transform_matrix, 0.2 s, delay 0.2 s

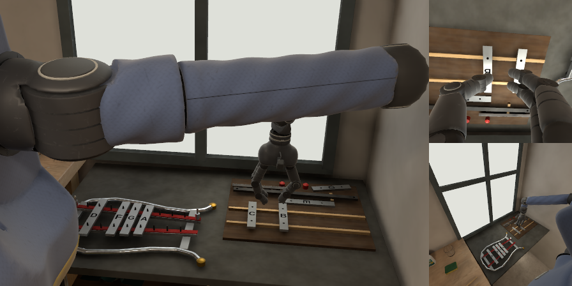R 674 -557 99, 0 3 -100, -3 100 3, 29, tips 0 -27 176, 15 25 178, -15 25 178. Base. Camera -580 -538 827, 90 11 -41, 13 -99 2
matrix: -1.000 -0.029 -0.003 0.674 -0.029 0.999 0.033 -0.557 0.002 0.033 -0.999 0.099; gripper: 0.029; thumb: 0.000 -0.027 0.176; index: 0.015 0.025 0.178; middle: -0.015 0.025 0.178
base: 0.000 0.000 0.000

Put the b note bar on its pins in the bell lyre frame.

matrix: -1.000 -0.029 0.004 0.684 -0.029 1.000 0.004 -0.593 -0.004 0.004 -1.000 0.067; thumb: 0.000 -0.026 0.176; index: 0.015 0.024 0.178
